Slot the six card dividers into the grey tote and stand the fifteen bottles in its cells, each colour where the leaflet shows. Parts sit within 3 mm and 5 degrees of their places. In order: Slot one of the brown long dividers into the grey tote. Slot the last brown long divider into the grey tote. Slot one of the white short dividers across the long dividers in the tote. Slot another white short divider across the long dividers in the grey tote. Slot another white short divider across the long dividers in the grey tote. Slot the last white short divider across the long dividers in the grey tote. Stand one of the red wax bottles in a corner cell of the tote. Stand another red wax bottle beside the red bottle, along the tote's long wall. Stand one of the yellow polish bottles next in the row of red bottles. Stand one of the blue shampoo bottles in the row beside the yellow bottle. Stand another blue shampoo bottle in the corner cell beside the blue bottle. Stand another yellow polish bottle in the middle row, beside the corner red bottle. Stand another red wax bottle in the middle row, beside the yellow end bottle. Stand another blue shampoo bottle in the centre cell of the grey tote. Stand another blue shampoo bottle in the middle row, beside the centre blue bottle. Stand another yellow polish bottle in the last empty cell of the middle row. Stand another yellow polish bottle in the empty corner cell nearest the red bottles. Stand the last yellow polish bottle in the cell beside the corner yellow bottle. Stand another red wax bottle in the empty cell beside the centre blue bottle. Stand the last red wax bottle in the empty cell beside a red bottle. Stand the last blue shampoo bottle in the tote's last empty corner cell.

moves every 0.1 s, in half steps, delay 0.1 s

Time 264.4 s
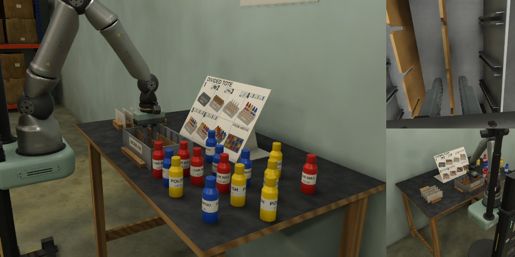C517 R457609561501600501415501448022e406480536

R501492502
R499472503
R497448507
R494422518
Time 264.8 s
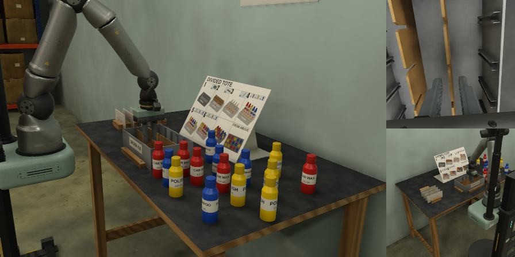C517 R457605562501600501415501448022e404479536

R492412536
R485426559
R477452580
R472478595499502503500
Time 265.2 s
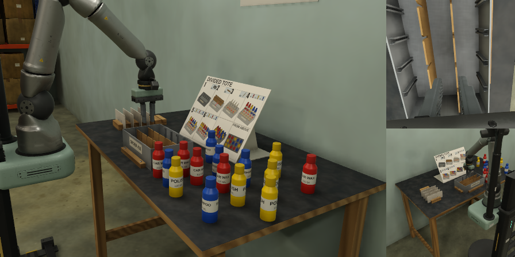C517 R454587575501600501415501448022e390474539

R467494603
R464502605500502500500
R458504604
R457502602500502500500
